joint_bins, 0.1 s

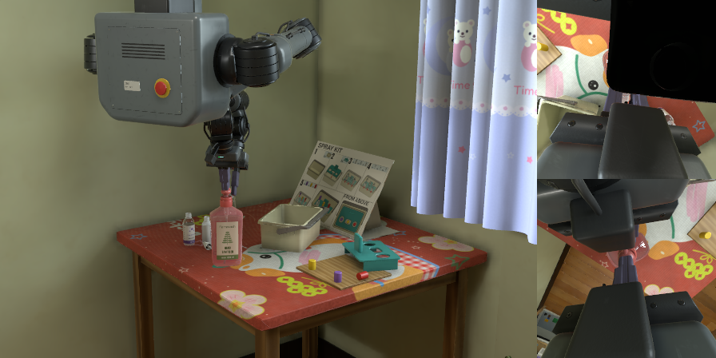R joints 100 -5 -123 125 -61 -25 -165, 286 11 255, 25 9 -96, 34 -94 0, 0. L joints 85 16 -114 99 -61 15 10, 330 26 223, -39 -13 -91, -31 95 -1, 17. Torso joints 570. Base. Camera -1533 -1182 815, 84 48 -24, 50 -87 0

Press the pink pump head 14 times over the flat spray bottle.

127 128 127 128 128 127 128 0 128 128 128 128 128 128 128 0 128 128 128 128
